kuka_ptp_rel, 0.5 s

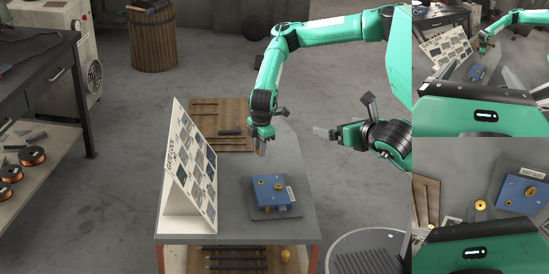R joints 73 31 -93 94 -105 79 -134, 582 -116 102, -1 0 -100, -32 95 0, 23. L joints 23 58 4 118 117 -74 141, 498 285 449, 25 -89 -37, -97 -26 -4, 110. Torso joints 732. Base. Camera 996 1310 1152, -13 -82 -56, -99 16 -1

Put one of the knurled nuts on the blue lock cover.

R: PTP_REL {A1 0.94, A2 -18.24, A3 -1.70, A4 -11.34, A5 1.03, A6 0.60, A7 -17.53}
R: GRIP(14.1)
L: PTP_REL {A1 0.06, A2 0.01, A3 -0.05, A4 0.07, A5 -0.03, A6 0.04, A7 0.08}
